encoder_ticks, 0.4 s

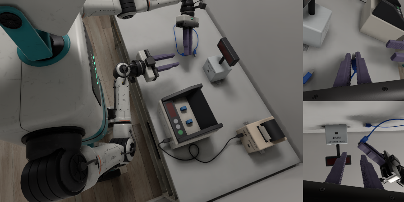R joints 20 -9 -75 92 -53 -73 80, 468 162 133, 96 19 -22, -15 97 19, 36. L joints 56 27 -26 40 87 -101 122, 565 214 99, -10 -77 -62, -82 -29 49, 12. Torso joints 349. Base. Camera 200 -292 797, 16 38 -91, 97 -25 6
2281,1951,1196,3099,1448,1219,2962,36,2685,2355,1749,2501,3042,903,3433,12,349,0,0,2048

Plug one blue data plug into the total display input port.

2280,1950,1195,3099,1447,1219,2963,36,2561,2381,1849,2622,3141,940,3598,0,349,0,0,2048
